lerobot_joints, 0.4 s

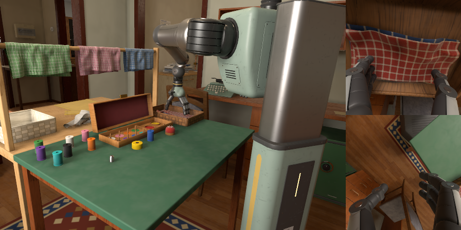R joints 124 56 -122 132 -76 12 73, 401 -269 170, -1 1 -100, 1 100 1, 69, tips 0 -44 145, 23 43 146, 0 43 147, -23 43 146. L joints 96 7 -120 64 -65 17 3, 632 77 41, 0 0 -100, 83 56 0, 126, tips 0 73 145, 23 -72 147, 0 -72 147, -23 -70 147. Torso joints 715. Base. Camera -615 621 389, 89 -37 -27, -37 -93 4
{"right_j1.pos": 124.4, "right_j2.pos": 56.2, "right_j3.pos": -121.9, "right_j4.pos": 132.2, "right_j5.pos": -75.7, "right_j6.pos": 12.4, "right_j7.pos": 72.7, "right_grip.pos": 55, "right_thumb_x.pos": 0.0, "right_thumb_y.pos": -44.1, "right_thumb_z.pos": 144.8, "right_index_x.pos": 23.0, "right_index_y.pos": 42.6, "right_index_z.pos": 146.3, "right_middle_x.pos": 0.0, "right_middle_y.pos": 42.6, "right_middle_z.pos": 146.6, "right_ring_x.pos": -23.0, "right_ring_y.pos": 42.6, "right_ring_z.pos": 146.4, "left_j1.pos": 95.6, "left_j2.pos": 7.0, "left_j3.pos": -120.3, "left_j4.pos": 63.6, "left_j5.pos": -64.9, "left_j6.pos": 17.5, "left_j7.pos": 3.2, "left_grip.pos": 100, "left_thumb_x.pos": 0.0, "left_thumb_y.pos": 73.1, "left_thumb_z.pos": 144.9, "left_index_x.pos": 23.0, "left_index_y.pos": -71.9, "left_index_z.pos": 146.6, "left_middle_x.pos": 0.0, "left_middle_y.pos": -71.8, "left_middle_z.pos": 146.5, "left_ring_x.pos": -23.0, "left_ring_y.pos": -70.2, "left_ring_z.pos": 147.2, "t1.pos": 714.9, "forward.pos": 0.0, "left.pos": 0.0, "turn_left.pos": 0.0}

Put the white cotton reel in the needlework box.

{"right_j1.pos": 124.5, "right_j2.pos": 56.2, "right_j3.pos": -121.9, "right_j4.pos": 132.3, "right_j5.pos": -75.7, "right_j6.pos": 12.5, "right_j7.pos": 72.7, "right_grip.pos": 55, "right_thumb_x.pos": 0.0, "right_thumb_y.pos": -44.4, "right_thumb_z.pos": 144.8, "right_index_x.pos": 23.0, "right_index_y.pos": 42.7, "right_index_z.pos": 146.4, "right_middle_x.pos": 0.0, "right_middle_y.pos": 42.7, "right_middle_z.pos": 146.6, "right_ring_x.pos": -23.0, "right_ring_y.pos": 42.7, "right_ring_z.pos": 146.4, "left_j1.pos": 100.6, "left_j2.pos": 9.1, "left_j3.pos": -119.7, "left_j4.pos": 69.0, "left_j5.pos": -66.7, "left_j6.pos": 19.3, "left_j7.pos": 5.4, "left_grip.pos": 95, "left_thumb_x.pos": 0.0, "left_thumb_y.pos": 66.3, "left_thumb_z.pos": 147.0, "left_index_x.pos": 23.0, "left_index_y.pos": -68.0, "left_index_z.pos": 148.1, "left_middle_x.pos": 0.0, "left_middle_y.pos": -68.0, "left_middle_z.pos": 148.1, "left_ring_x.pos": -23.0, "left_ring_y.pos": -68.2, "left_ring_z.pos": 147.6, "t1.pos": 714.1, "forward.pos": 0.0, "left.pos": 0.0, "turn_left.pos": 0.0}
